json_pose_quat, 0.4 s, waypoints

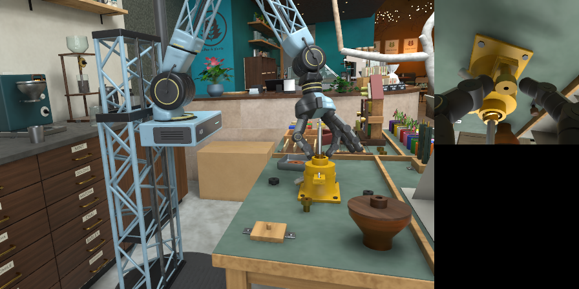R 570 -124 106, 12 -29 -95, 96 26 4, 31, tips 0 -29 175, 30 108 170, 0 26 178, -30 104 172. Camera 544 -1109 349, -28 94 -21, 96 27 -6
{"arm": {"position": [0.570, -0.124, 0.106], "rotation": [0.138, 0.602, 0.782, -0.080], "gripper": 0.031, "thumb": [0.000, -0.029, 0.175], "index": [0.030, 0.108, 0.170], "middle": [0.000, 0.026, 0.178], "ring": [-0.030, 0.104, 0.172]}}

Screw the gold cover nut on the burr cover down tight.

{"arm": {"position": [0.568, -0.124, 0.107], "rotation": [0.155, 0.375, 0.913, -0.037], "gripper": 0.033, "thumb": [0.000, -0.029, 0.176], "index": [0.030, 0.124, 0.158], "middle": [0.000, 0.027, 0.178], "ring": [-0.030, 0.123, 0.159]}}
